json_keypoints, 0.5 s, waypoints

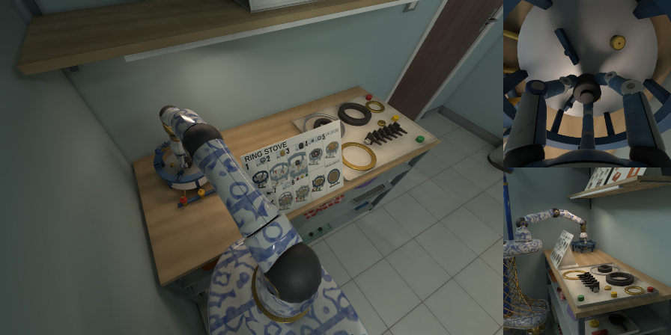R 684 97 859, -1 1 -100, 91 -42 -1, 33, tips 0 -24 145, 21 8 146, -22 15 146. Base. Camera 8 118 1599, 55 -28 -79, -46 -89 0
{"arm": {"points": [684.8, 95.6, 978.5, 660.0, 107.6, 858.8, 708.1, 85.5, 858.3], "thumb": [0.0, -23.8, 145.2], "index": [21.0, 8.5, 146.4], "middle": [-22.3, 15.3, 145.9]}, "base": [0.0, 0.0, 0.000]}

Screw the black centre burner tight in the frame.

{"arm": {"points": [685.5, 95.6, 980.0, 683.6, 114.4, 860.0, 685.2, 76.6, 860.0], "thumb": [0.0, -9.5, 139.0], "index": [-7.0, 1.4, 132.3], "middle": [-0.6, -1.5, 133.8]}, "base": [-0.2, 0.1, 0.000]}
